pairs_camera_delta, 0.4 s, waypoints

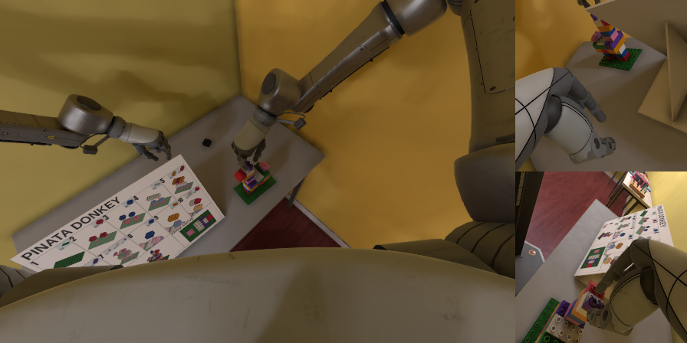R -22 -28 586, -3 48 88, -75 57 -33, 13, tips 15 30 134, 18 71 135, 7 48 70, -11 45 62. L -342 -50 658, 0 50 87, -98 15 -9, 14, tips 15 -29 134, 17 -72 136, 7 -47 80, -11 -44 71. Base. Camera 711, 0 -49 -87

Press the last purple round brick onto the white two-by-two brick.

R: position x=-10 y=+1 z=-76 rotation rx=+0.2 ry=+0.2 rz=-0.1 grip=+18 thumb thumb_x=-2 thumb_y=-13 thumb_z=+0 index index_x=-1 index_y=+12 index_z=+0 middle middle_x=+0 middle_y=-1 middle_z=+9 ring ring_x=+0 ring_y=-2 ring_z=+8 | L: position x=+0 y=+0 z=+0 grip=+1 thumb thumb_x=+0 thumb_y=-1 thumb_z=+0 index index_x=+0 index_y=+0 index_z=+0 middle middle_x=+0 middle_y=+0 middle_z=+0 ring ring_x=+0 ring_y=+0 ring_z=+0 | base forward=+0 left=+0 turn_left=+0.0
